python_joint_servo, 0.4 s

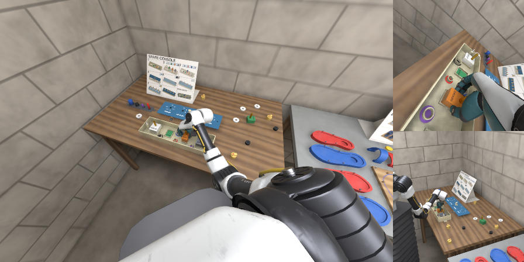R joints 19 3 89 29 -81 -43, 517 -175 44, 0 0 -100, 70 71 0, 31, tips 15 23 124, 23 70 125, 6 69 125, -10 43 56, -22 42 51. Torso joints 428. Base. Head -25 52. Camera 61 -35 704, 55 -26 -79, -42 -91 0
arm.servo_j([0.338, 0.057, 1.555, 0.506, -1.416, -0.755])
arm.gripper.move(0.031)
arm.move_thumb(0.015, 0.023, 0.124)
arm.move_index(0.023, 0.070, 0.125)
arm.move_middle(0.006, 0.069, 0.125)
arm.move_ring(-0.010, 0.043, 0.056)
arm.move_little(-0.022, 0.042, 0.051)
torso.move(0.428)
base.move(0.000, 0.000, 0.000)
head.move(-0.438, 0.909)

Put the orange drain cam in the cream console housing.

arm.servo_j([0.335, 0.056, 1.542, 0.505, -1.401, -0.763])
arm.gripper.move(0.016)
arm.move_thumb(0.015, 0.036, 0.121)
arm.move_index(0.023, 0.063, 0.124)
arm.move_middle(0.006, 0.062, 0.123)
arm.move_ring(-0.010, 0.042, 0.056)
arm.move_little(-0.021, 0.042, 0.051)
head.move(-0.435, 0.908)
